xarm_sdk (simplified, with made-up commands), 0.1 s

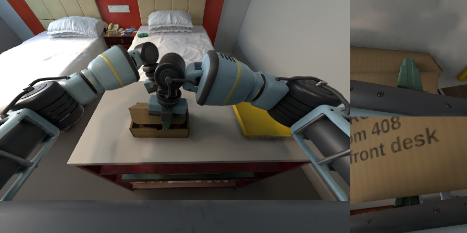R 440 33 909, -12 12 -99, -5 -99 -11, 0. L 596 32 887, -19 -34 -92, 6 -94 33, 0. Base. Head 0 52. Camera 200 -1 1273, 62 0 -78, 0 -100 0
right.set_servo_cartesian([439.7, 33.4, 909.1, -173.6, 7.0, -2.1])
right.set_gripper_position(0)
left.set_servo_cartesian([595.5, 32.3, 887.3, 160.1, 11.7, -0.5])
left.set_gripper_position(0)
base.move(0.0, 0.0, 0.0)
head.move(0.0, 51.6)

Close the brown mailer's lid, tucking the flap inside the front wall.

right.set_servo_cartesian([441.1, 33.9, 899.4, -176.2, 3.8, -2.0])
right.set_gripper_position(3)
left.set_servo_cartesian([594.8, 32.3, 887.1, 160.0, 11.9, -0.6])
base.move(0.0, -0.1, 0.0)
head.move(0.1, 51.5)
